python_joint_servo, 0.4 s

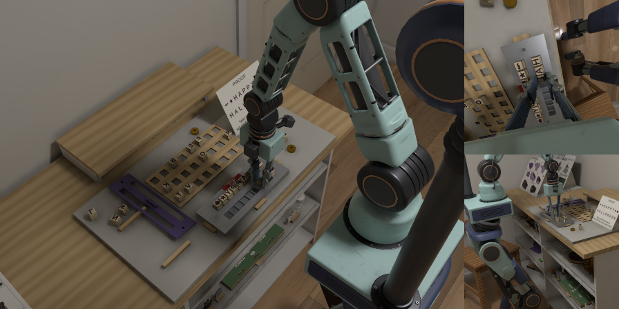R joints 3 28 -1 135 2 17 84, 363 -26 62, 0 0 -100, -100 0 0, 24. Torso joints 392. Base. Camera -126 626 1095, 44 -49 -76, -76 -65 -2
arm.servo_j([0.061, 0.494, -0.018, 2.354, 0.030, 0.296, 1.465])
arm.gripper.move(0.024)
torso.move(0.392)
base.move(0.000, 0.000, 0.000)

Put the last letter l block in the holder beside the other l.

arm.servo_j([-0.043, 0.432, -0.040, 2.292, 0.043, 0.419, 1.561])
